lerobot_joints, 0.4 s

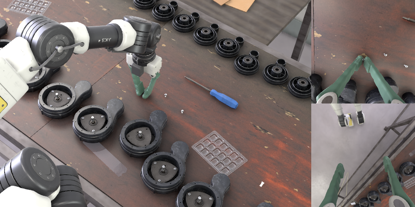R joints 163 -9 -89 91 -84 38 -168, 425 86 265, 0 0 -100, 0 100 0, 124. L joints -34 139 1 49 -25 55 -9, 631 729 14, 1 0 -100, 77 -64 1, 6. Torso joints 323. Camera 503 -343 1241, 10 64 -77, 99 -12 3
{"right_j1.pos": 163.2, "right_j2.pos": -8.7, "right_j3.pos": -88.5, "right_j4.pos": 91.1, "right_j5.pos": -83.8, "right_j6.pos": 37.7, "right_j7.pos": -167.5, "right_grip.pos": 100, "left_j1.pos": -33.5, "left_j2.pos": 139.3, "left_j3.pos": 0.7, "left_j4.pos": 49.2, "left_j5.pos": -25.3, "left_j6.pos": 54.8, "left_j7.pos": -9.0, "left_grip.pos": 5, "t1.pos": 323.5}

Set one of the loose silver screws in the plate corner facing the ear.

{"right_j1.pos": 163.2, "right_j2.pos": -8.6, "right_j3.pos": -88.4, "right_j4.pos": 91.3, "right_j5.pos": -83.8, "right_j6.pos": 37.6, "right_j7.pos": -167.4, "right_grip.pos": 100, "left_j1.pos": -31.1, "left_j2.pos": 139.7, "left_j3.pos": -0.5, "left_j4.pos": 50.5, "left_j5.pos": -26.2, "left_j6.pos": 55.2, "left_j7.pos": -9.4, "left_grip.pos": 6, "t1.pos": 323.5}
